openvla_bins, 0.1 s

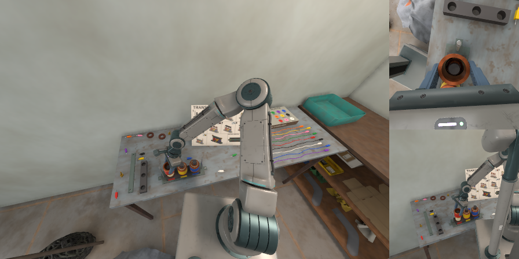R -146 210 725, -31 74 59, -47 -67 58, 57. Base. Head 6 49. Camera 810, 0 -66 -75

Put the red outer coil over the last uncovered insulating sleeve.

128 132 133 128 128 128 109 128 128 128 128 128
